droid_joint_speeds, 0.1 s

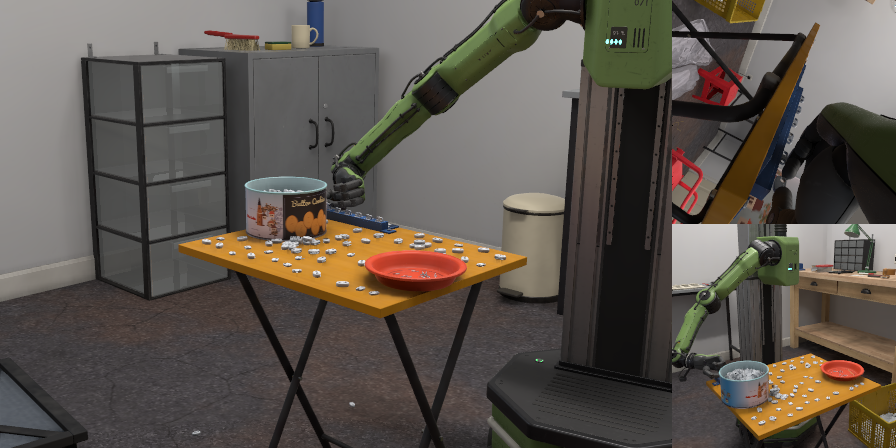R joints -26 52 32 90 -39, 258 -577 33, 97 -21 -12, 21 98 3, 3, tips 18 33 106, 18 59 108, 6 44 70, -10 41 62. Torso joints 543. Base. Camera 1850 352 444, -84 -48 -24, -50 87 1

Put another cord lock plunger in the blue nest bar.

[0.04, -0.04, -0.04, -0.01, -0.02, 0.99, 0.000, 0.000, 0.000, 0.000, 0.000, 0.000, 0.000, 0.000, 0.000, 0.000, 0.000, 0.000, 0.006, 0.000, 0.000, 0.00]
